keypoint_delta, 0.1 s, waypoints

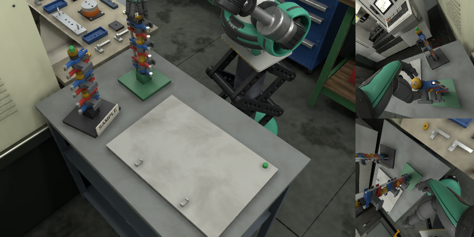R -141 833 1262, 51 17 -84, -42 90 -8, 96, tips 15 -12 123, 21 106 124, 4 106 125, -13 107 122, -28 104 102. L -154 742 1089, 0 100 0, 36 0 93, 40, tips 15 -19 124, 24 -74 125, 6 -74 126, -10 -40 66, -22 -39 59. Base. Camera 1079, -1 77 63, 100 1 0

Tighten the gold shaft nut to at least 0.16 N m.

R501499499501500500500500500t500500500r500500500l500500500 L501500500500499495503500504t500500500i500500500m499501500r500500500l500500500 B500500500
